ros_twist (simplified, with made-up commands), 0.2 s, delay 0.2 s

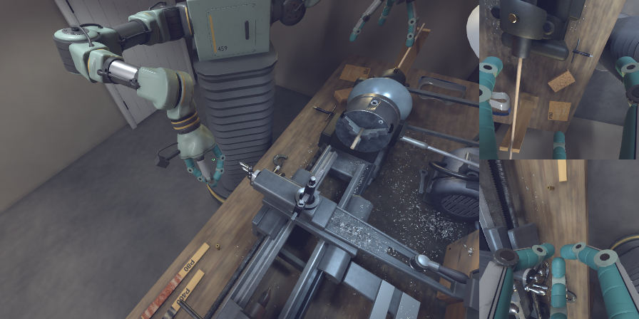R 621 -130 1022, 35 18 -92, -92 -9 -37, 8, tips 0 -15 145, 10 5 144, -10 5 144. L 326 408 1190, 0 0 -100, 0 -100 0, 142, tips 0 82 147, 71 -41 147, -71 -41 147. Camera 960 -76 1508, -63 4 -78, 15 99 -7

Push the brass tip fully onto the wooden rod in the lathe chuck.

right_twist: {linear: {x: 0.099, y: -0.043, z: -0.078}, angular: {x: -0.07, y: -0.24, z: 0.69}}
right_gripper: {position: 0.022}
right_thumb: {thumb_x: 0.000, thumb_y: 0.000, thumb_z: 0.000}
right_index: {index_x: 0.000, index_y: 0.000, index_z: 0.000}
right_middle: {middle_x: 0.000, middle_y: 0.000, middle_z: 0.000}
left_twist: {linear: {x: 0.000, y: 0.000, z: 0.000}, angular: {x: 0.00, y: 0.00, z: 0.00}}
left_gripper: {position: 0.142}
left_thumb: {thumb_x: 0.000, thumb_y: 0.000, thumb_z: 0.000}
left_index: {index_x: 0.000, index_y: 0.000, index_z: 0.000}
left_middle: {middle_x: 0.000, middle_y: 0.000, middle_z: 0.000}
